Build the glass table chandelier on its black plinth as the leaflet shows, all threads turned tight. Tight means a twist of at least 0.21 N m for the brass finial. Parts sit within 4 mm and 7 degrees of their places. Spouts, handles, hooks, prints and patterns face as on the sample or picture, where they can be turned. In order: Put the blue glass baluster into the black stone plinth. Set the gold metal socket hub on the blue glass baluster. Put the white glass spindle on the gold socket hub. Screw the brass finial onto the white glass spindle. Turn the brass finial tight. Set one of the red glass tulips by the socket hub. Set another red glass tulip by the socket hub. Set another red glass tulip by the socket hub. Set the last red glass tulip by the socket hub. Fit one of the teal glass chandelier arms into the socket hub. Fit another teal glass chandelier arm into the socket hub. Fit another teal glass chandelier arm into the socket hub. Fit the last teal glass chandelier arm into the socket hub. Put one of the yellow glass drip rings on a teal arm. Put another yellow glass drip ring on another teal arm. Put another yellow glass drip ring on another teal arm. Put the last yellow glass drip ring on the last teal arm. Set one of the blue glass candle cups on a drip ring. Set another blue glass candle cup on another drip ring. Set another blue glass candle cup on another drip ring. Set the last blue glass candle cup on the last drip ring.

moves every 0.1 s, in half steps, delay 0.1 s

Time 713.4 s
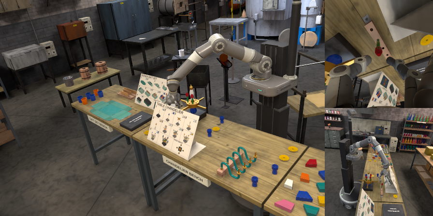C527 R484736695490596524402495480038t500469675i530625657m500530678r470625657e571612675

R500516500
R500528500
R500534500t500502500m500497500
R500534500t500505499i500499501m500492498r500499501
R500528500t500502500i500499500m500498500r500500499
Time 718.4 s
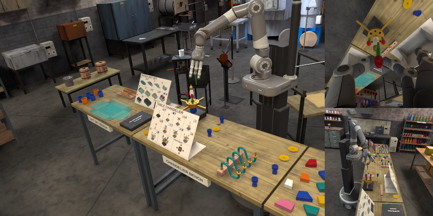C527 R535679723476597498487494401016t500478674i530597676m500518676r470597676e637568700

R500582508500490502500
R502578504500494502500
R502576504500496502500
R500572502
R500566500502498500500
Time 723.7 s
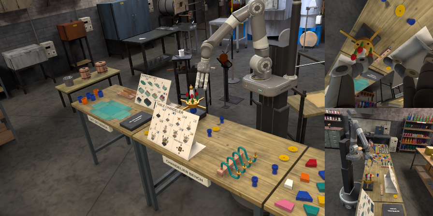C527 R544691700476597498483493402017t500477674i530618663m500517675r470623659e641568698

R531492400496514494500t500497502i500505496m500508503r500502498
R533496400496514494500i500505496r500505496
R531500400494514494500r500504496
R531504400494514494500i500504496
R531506402496514494500i500502498r500501499
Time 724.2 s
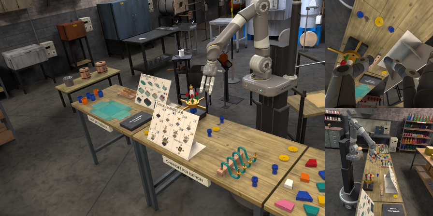C527 R552690675480598497470491405026t500475676i530623658m500524678r470623658e645567697

R531506402496512494500t500499500r500504496
R531508400496512496500
R531510400496514496500
R531510402496514494500
R531510404496512494500
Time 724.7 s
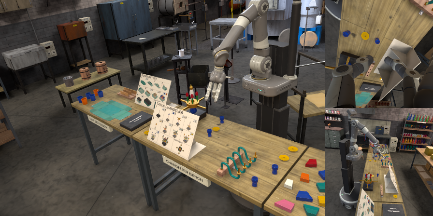C527 R561693644485599497456491411027t500474676i530625657m500524678r470622659e640568691

R531512404496512494500
R531514404496514496500
R529516406496512496500
R528520411496512494500
R528522413496512494500
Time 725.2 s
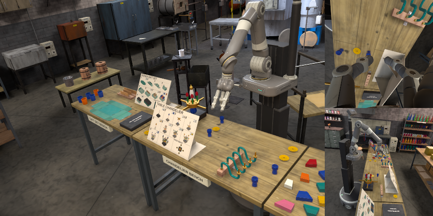C527 R569697620488599497446491417028t500473676i530625657m500524678r470622659e633570683

R528526415498512496500
R528530419498510496500
R526534421496510496500
R522538425496510498500e481524443
R521544431498510498500e483528441
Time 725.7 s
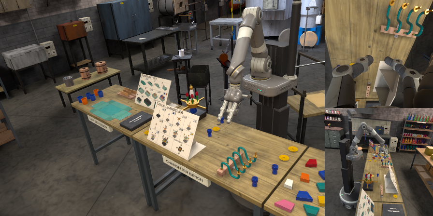C527 R577705597492600496436492424028t500473676i530625657m500524678r470622659e624575668

R521550435498508496500e481532441
R519554441498508496500e481534445
R516560449498508498500
R514564457496506498500
R510566467
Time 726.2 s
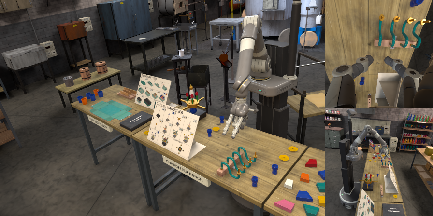C527 R582721580495600496430494429028t500473676i530625657m500524678r470622659e619585651

R507568476498502500500
R505568486
R502562492498502500500
R500546498
R500530500
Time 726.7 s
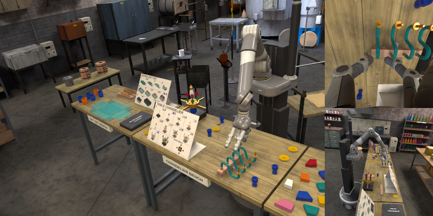C527 R584740575495600496428494431028t500473676i530625657m500524678r470622659e614597638

R502514502
hold
hold
hold
R498510500
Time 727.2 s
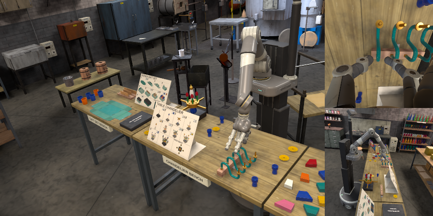C527 R584742575495600495428493431028t500473676i530625657m500524678r470622659e614597637

R496520502t500503500m500497500r500503497
R496528502t500505499i500498501m500493498r500502498
R498528500t500502500i500499500m500497500r500503497
R500524500t500506498i500498502m500491497r500502498
R500516500t500499500i500502499m500502501r500505496
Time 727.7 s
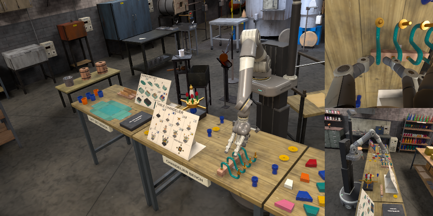C527 R584748575495600495428493431020t500476676i530623658m500520677r470621660e612601635

Rt500499500
R500502502r500504496
Rt500503501m500497501
hold
R500500500t500504500m500495500
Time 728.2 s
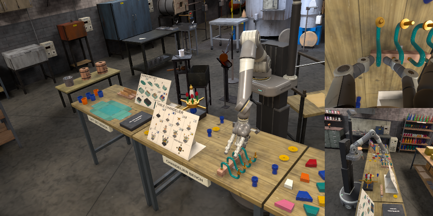C527 R584750575495600495428493431017t500478676i530625657m500519678r470625657e612602634

Rt500505500m500494500
Rt500505500m500494500
Rt500505500m500494500
Rt500505498i500499501m500492496r500499501
Rt500513494i500496503m500478489r500494505
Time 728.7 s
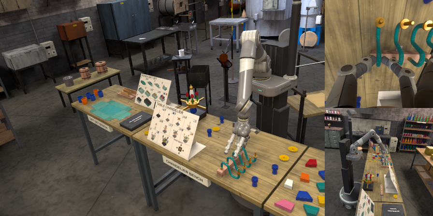C527 R584749575495600495428493431009t500482677i530625657m500515679r470625657e612602634

Rt500522489i500493506m500466480r500493506
Rt500524487i500492506m500463478r500492506
Rt500524488i500492506r500492506
Ri500492506r500492506
Ri500492505m500463479r500492505
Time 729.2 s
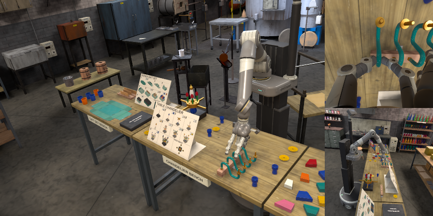C527 R584750575495600495428493431006t500484675i530615665m500513678r470615664e612602633

Ri500492505r500492505
Ri500492505r500492505
R500498500i500492505r500492505
R500488500i500492505r500492505
R500478500i500493504r500491504
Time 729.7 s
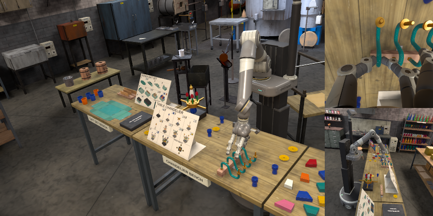C527 R584749575495600495428493431006t500484675i530603672m500513678r470603672e612602633

R502468500
R500462502
R496460510
R491460522
R482464551
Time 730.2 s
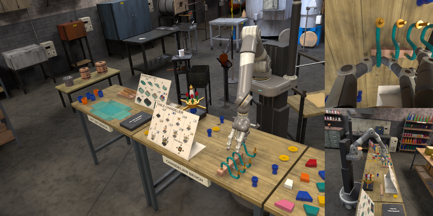C527 R583740577495600495428493431006t500484675i530598675m500513678r470595676e614597638

R474466577
R468468592
R467472598500500498500
R465474600
R465474600500502498500
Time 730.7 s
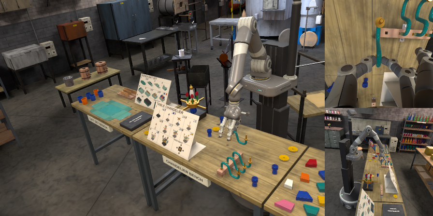C527 R575731600495600494428493431006t500484675i530598675m500513678r470595676e613586654

R465474600
R465476600
R465478602
R465478602
R465478602500502498500
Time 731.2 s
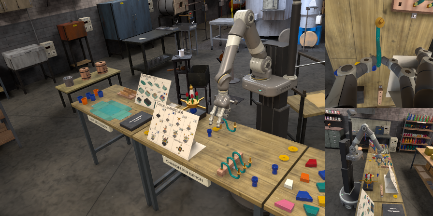C527 R564724631496600494427493432006t500484675i530598675m500513678r470595676e614577675

R465478600
R465478600
R465478600
R467480600500502500500
R467480598
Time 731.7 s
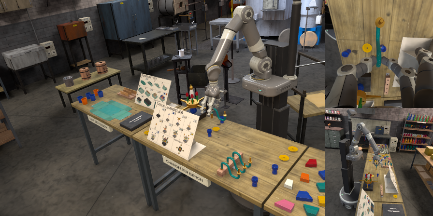C527 R556718656496600493427492432006t500484675i530598675m500513678r470595676e616574686

R467480596
R465480594
R466482592502502498500
R468482592
R468484590
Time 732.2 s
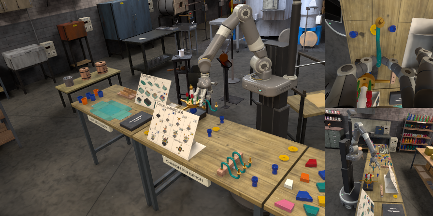C527 R546713683497600493426493433006t500484675i530598675m500513678r470595676e617573695

R468484588500500500500
R470486586
R470488584500502500500
R472494575
R475498567
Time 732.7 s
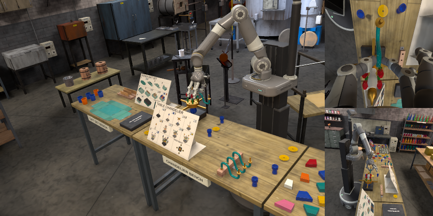C527 R537709709497600492425493434006t500484675i530598675m500513678r470595676e612575703

R486508543
R495516516500500500500
R498512502
hold
hold
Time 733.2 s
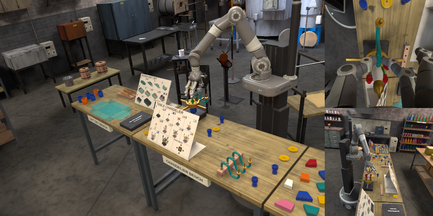C527 R535712715498600492425493434006t500484675i530598675m500513678r470595676e609577706

hold
R500500498
R502502498
R504506498498502500500
R504508496
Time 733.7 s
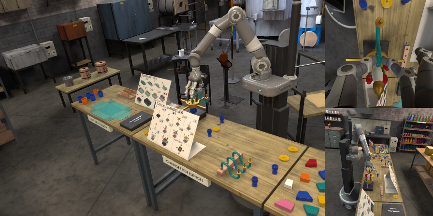C527 R535712714497600492425492434006t500484675i530598675m500513678r470595676e609577706

R504508496
R502508498
R502510500
R500510502
R498510502
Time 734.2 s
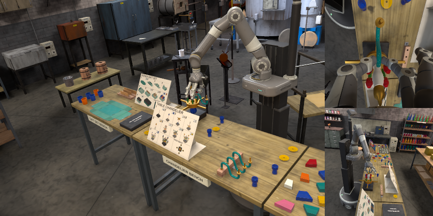C527 R536715714497600491425492434006t500484675i530598675m500513678r470595676e607577706

R498510500
R500512500
R500510502
R500510502
R500510500
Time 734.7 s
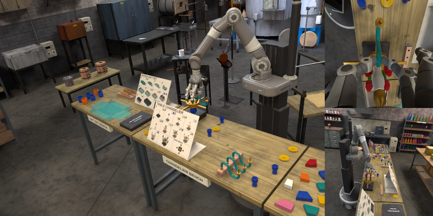C527 R535718714497600491425492434006t500484675i530598675m500513678r470595676e606578707

R500510498
R500508498
R500506500
R500506500
R502506500
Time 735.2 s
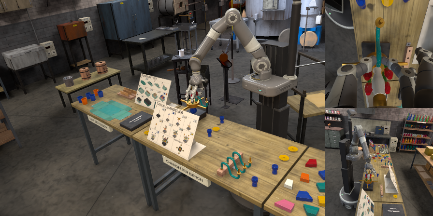C527 R535720714497600491425492434006t500484675i530598675m500513678r470595676e604579707

R502504500
R500502500
hold
R500500500
hold
hold
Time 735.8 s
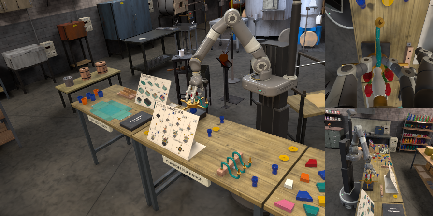C527 R535721714497600491425492434006t500484675i530598675m500513678r470595676e603580707

Rt500512495m500480491
R500498500t500501500m500499500
R500496500t500498500m500501500
Rt500497500m500502500
R500496500t500497499m500503499
R500494500t500493499i500508496m500508499r500508496
R500486500t500493500i500516491r500516492
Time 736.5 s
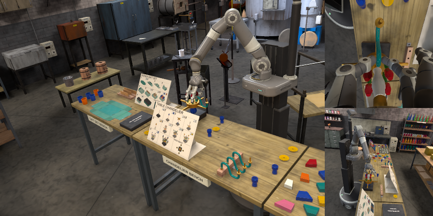C527 R535721714497600491425492434013t500480675i530598675m500517678r470595676e604579707

R502478498t500495500i500516490r500522488
R502468494t500498501i500512492r500519488
R503460486r500513490
R510464457i500506495
R521474429t500499500i500505496m500501500r500505496
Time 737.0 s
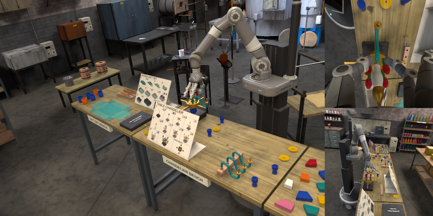C527 R536712712497600491425492435026t500475676i530615665m500524678r470620661e610576704

R524482409500498500500i500505496r500505496
R525486401
R525488399t500499500i500505496
R525488397500500500500i500505495
R527490397i500505496
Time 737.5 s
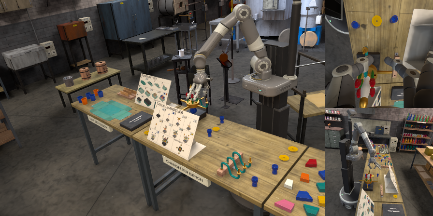C527 R543708685497600492425492434027t500474676i530620661m500525678r470623658e619572696

R527492397500498500500i500505496
R525492399
R525492399500498500500i500503497
R525492397
R527492395500500500500
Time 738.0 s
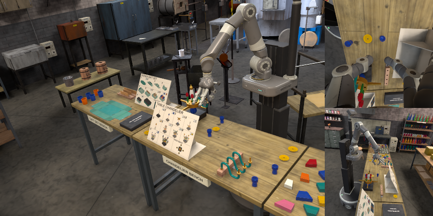C527 R549706659496600493426492433028t500473676i530625657m500525678r470623658e622572690

R527494397
R527494399500498500500
R525494399
R525496399
R525498401500498502500
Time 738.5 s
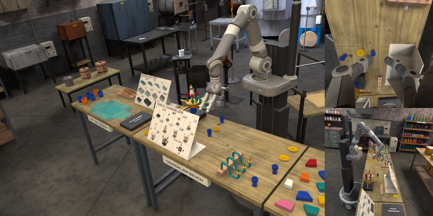C527 R557704627496600494426493433028t500473676i530625657m500525678r470623658e620574680

R523500403
R525504405
R525508405e474520459
R521514407500498500500e474524455
R522518411
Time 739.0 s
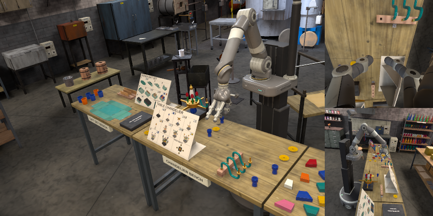C527 R564705603496600494427493432028t500473676i530625657m500525678r470623658e615578670

R522524415
R522530419
R520538425
R517546431
R515554439500498502500
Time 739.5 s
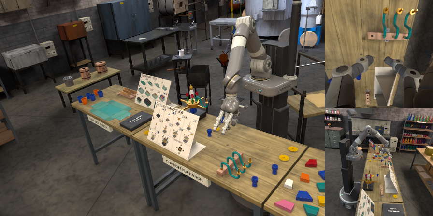C527 R570714577496600495427494431028t500473676i530625657m500525678r470623658e609589651

R512562449
R510566461
R507570472
R503568482
R504564490
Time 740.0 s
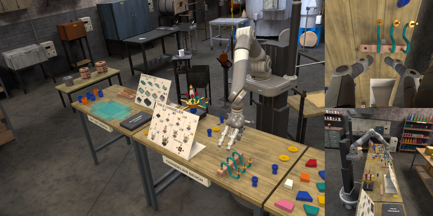C527 R573732566495600496428494431028t500473676i530625657m500525678r470623658e605601638

R500548496
R500532502
R500514502
hold
hold
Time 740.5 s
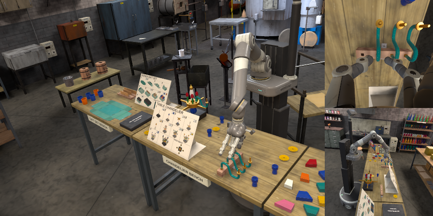C527 R573742565495600495428493431028t500473676i530625657m500525678r470623658e604605635

hold
R500510502
R498520502t500503500m500497500
R498528500t500506499i500498502m500492498r500500499
R500530500t500503500i500500501m500498500r500502498
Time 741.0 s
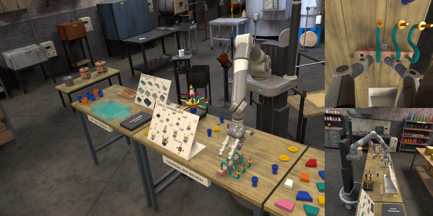C527 R573745565495600495428493431023t500475676i530625657m500522677r470623659e603608634

R500524502t500507498i500498502m500491497r500501499
R500514500t500499500i500500499m500502501r500503497
R500508500r500505496
Rt500497501i500503497
R500500502m500502501r500504496
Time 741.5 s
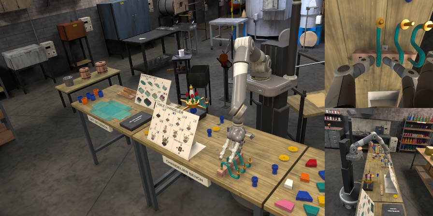C527 R573750565495600495428493431020t500477675i530620661m500521677r470624658e602610632

Rt500503501i500504496m500497501r500501499
Rt500504500
R500500500t500505500m500495500
Rt500505500m500494500
Rt500505500i500505495m500494500
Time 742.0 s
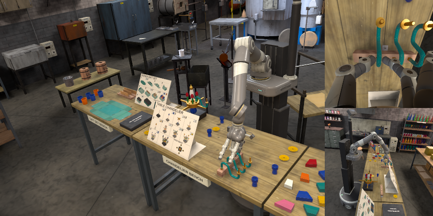C527 R573750565495600495428493431014t500480676i530619662m500517678r470625657e602610632

Rt500505500m500495500
Rt500504498i500505496m500492496r500499501
Rt500513494i500502498m500478489r500495504
Rt500521489i500498502m500466480r500493506
Rt500524488i500493505m500464479r500493506
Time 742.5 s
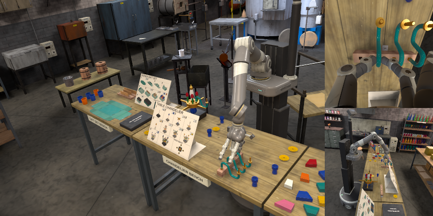C527 R573750565495600495428493431007t500484675i530619662m500514677r470621660e602610632

Ri500493506r500492506
Ri500493505m500464480r500492506
Ri500492505r500492506
Ri500492505r500492505
Ri500493504r500492505
